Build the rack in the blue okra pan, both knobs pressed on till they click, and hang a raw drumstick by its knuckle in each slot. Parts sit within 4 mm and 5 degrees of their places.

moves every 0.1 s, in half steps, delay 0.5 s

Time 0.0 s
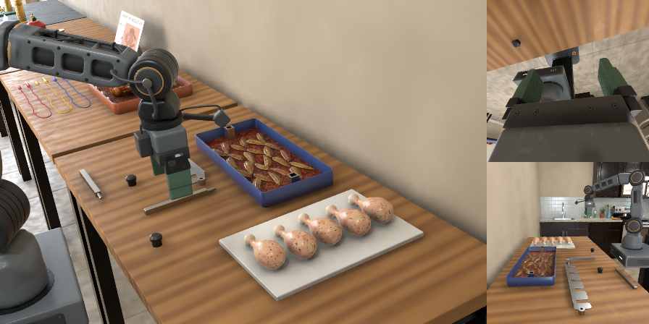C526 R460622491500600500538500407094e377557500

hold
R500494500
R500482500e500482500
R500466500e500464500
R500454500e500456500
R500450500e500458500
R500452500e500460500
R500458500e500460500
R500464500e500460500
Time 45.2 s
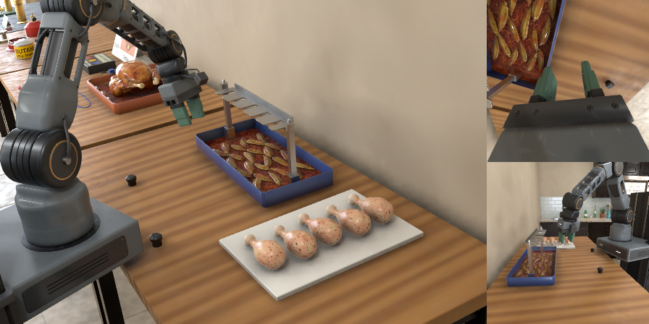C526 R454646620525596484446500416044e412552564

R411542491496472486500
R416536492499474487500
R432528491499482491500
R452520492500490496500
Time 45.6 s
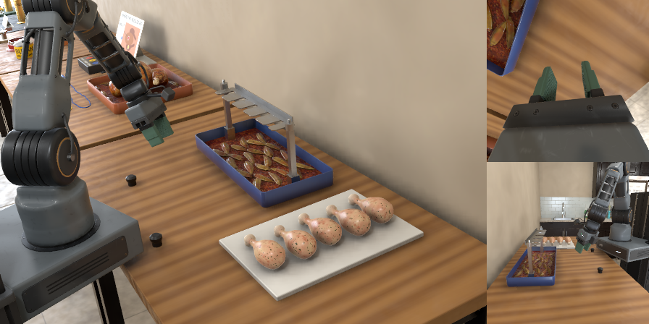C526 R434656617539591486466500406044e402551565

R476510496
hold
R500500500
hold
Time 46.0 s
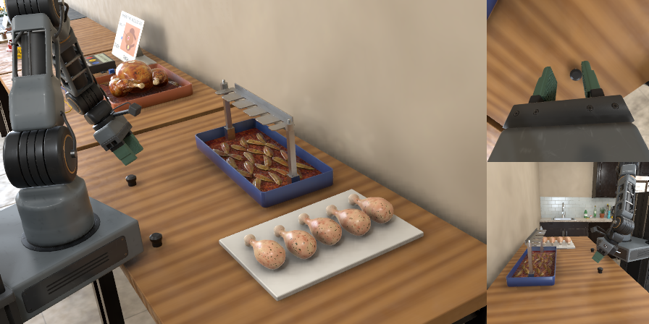C526 R415665616551586494487501401044e391553569

hold
hold
hold
R515510497500500500496
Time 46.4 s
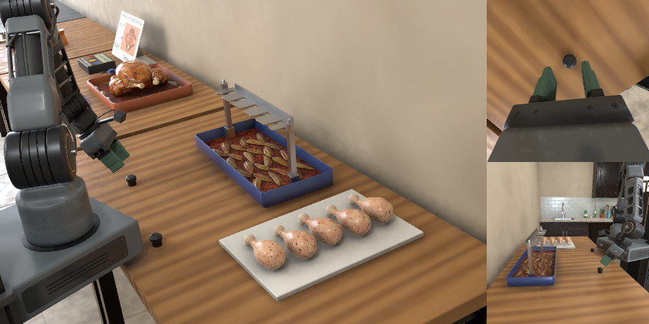C526 R408667615553585496491501400044e387555571

R530520495
R537534495
R534544495
R521542496
R506534498
R500518500
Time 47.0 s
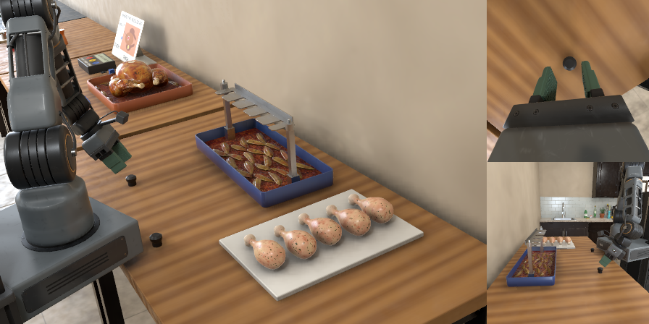C526 R411669614553585496491501400044e389555572

hold
R500500500
hold
R500500500498500501460
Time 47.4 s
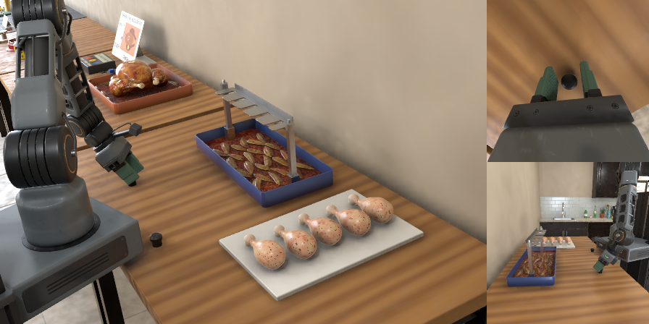C526 R416677613553585496491500400040e391559577

hold
hold
hold
hold
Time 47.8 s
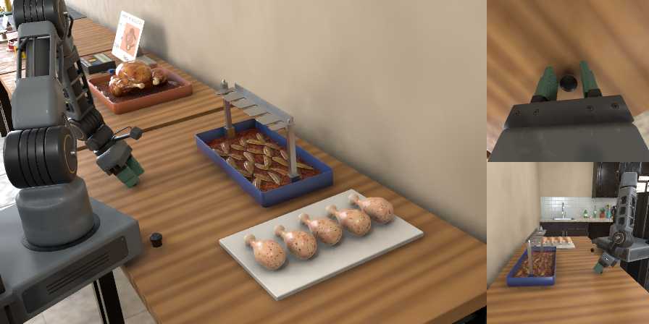C526 R416679613553585496491501400040e391561578

hold
hold
hold
R500496500
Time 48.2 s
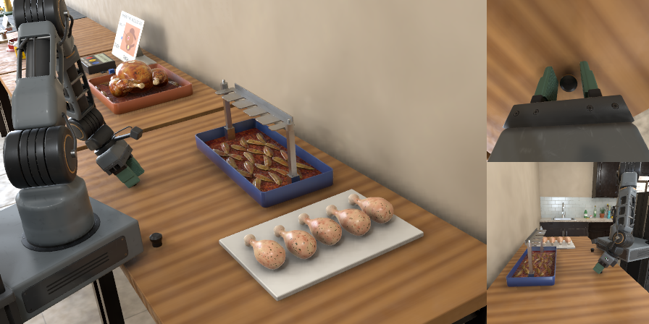C526 R416679613552585495491500400036e391561578

R500476500
R502452503500498500500
R516432514500494500500
R531422526500488500500
R548424541500484500500
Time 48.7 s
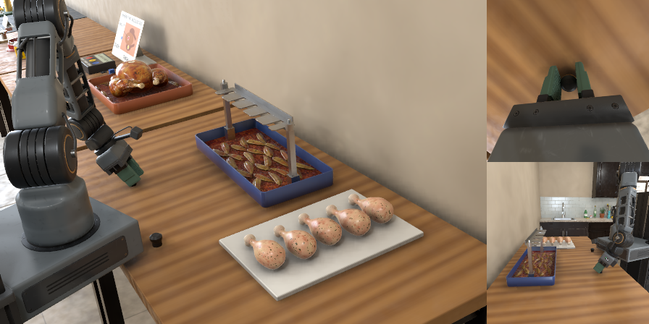C526 R416679613552585495491500400027e391561578

R557432552500482500500
R563440557499482498500
R567444559501482497500
R569448560502482499500
